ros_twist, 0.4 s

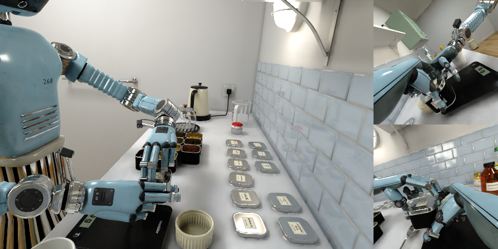R 498 -155 85, 15 81 -57, 99 -9 14, 108, tips 16 25 126, 26 152 127, 7 153 127, -9 63 71, -21 61 63. L 494 -119 105, 3 -28 -96, -10 95 -28, 85, tips 16 -37 127, 25 -138 128, 7 -138 128, -10 -65 57, -22 -62 51. Camera 640 -619 415, -11 95 -30, 99 13 3

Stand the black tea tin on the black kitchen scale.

right_twist: {linear: {x: 0.000, y: 0.046, z: -0.006}, angular: {x: 0.00, y: 0.00, z: 0.00}}
right_gripper: {position: 0.097}
right_thumb: {thumb_x: 0.000, thumb_y: 0.010, thumb_z: 0.003}
right_index: {index_x: 0.000, index_y: -0.015, index_z: 0.000}
right_middle: {middle_x: 0.000, middle_y: -0.013, middle_z: 0.000}
right_ring: {ring_x: 0.000, ring_y: 0.000, ring_z: 0.000}
right_little: {little_x: 0.000, little_y: 0.000, little_z: 0.000}
left_twist: {linear: {x: 0.000, y: 0.000, z: 0.000}, angular: {x: 0.00, y: 0.00, z: 0.00}}
left_gripper: {position: 0.069}
left_thumb: {thumb_x: 0.000, thumb_y: 0.000, thumb_z: 0.000}
left_index: {index_x: 0.003, index_y: -0.004, index_z: 0.000}
left_middle: {middle_x: 0.000, middle_y: 0.000, middle_z: 0.000}
left_ring: {ring_x: 0.000, ring_y: 0.000, ring_z: 0.000}
left_little: {little_x: 0.000, little_y: 0.000, little_z: 0.000}
